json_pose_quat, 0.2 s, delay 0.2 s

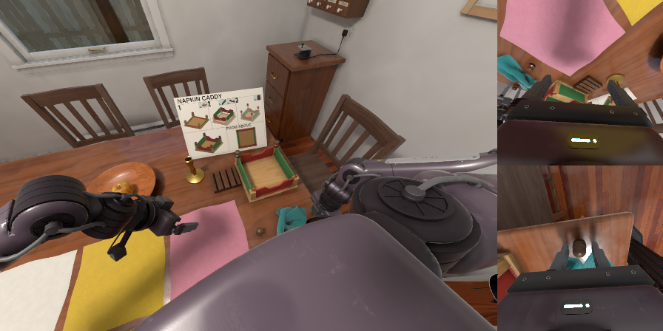R 173 -405 23, 0 0 -100, -96 29 0, 44. L 388 29 184, 17 -39 -91, 92 39 0, 110. Base. Head -33 52. Camera 116 -43 671, 51 -33 -79, -54 -84 0
{"right": {"position": [0.173, -0.405, 0.023], "rotation": [0.002, 0.597, -0.802, 0.000], "gripper": 0.044}, "left": {"position": [0.388, 0.029, 0.184], "rotation": [0.180, 0.539, 0.814, -0.119], "gripper": 0.110}, "base": [0.000, 0.000, 0.000], "head": [-0.576, 0.908]}

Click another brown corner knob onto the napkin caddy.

{"right": {"position": [0.174, -0.405, 0.015], "rotation": [-0.003, 0.598, -0.802, -0.002]}}
